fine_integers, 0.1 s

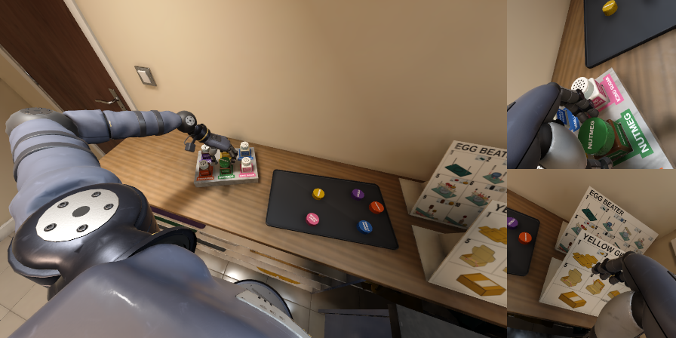R 378 -380 370, 0 0 -100, 100 0 0, 96, tips 15 -12 123, 21 106 124, 4 106 125, -13 107 122, -28 104 102. L 450 417 100, 0 1 -100, -65 76 1, 52, tips 16 -13 124, 24 -80 126, 6 -80 125, -10 -41 61, -21 -39 55. Base. Head 34 50. Camera 113 43 635, 53 35 -77, 55 -83 0
37794,-38035,37009,22211,22212,-3,9600,1494,-1204,12306,2111,10565,12424,395,10633,12532,-1254,10668,12163,-2815,10436,10223,44957,41662,10028,-10922,29451,106,5205,1554,-1317,12424,2429,-8023,12563,622,-8020,12527,-1007,-4080,6101,-2148,-3941,5544,0,0,0,5850,8793

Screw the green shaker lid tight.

37884,-38071,36958,22205,22215,1,9600,1492,-1200,12307,2113,10562,12425,393,10631,12533,-1256,10666,12164,-2816,10434,10224,45044,41584,9998,-14871,27688,103,5215,1508,-1361,12424,2427,-8057,12549,619,-8029,12522,-997,-4065,6469,-2147,-3936,5811,-1,0,-3,5839,8793
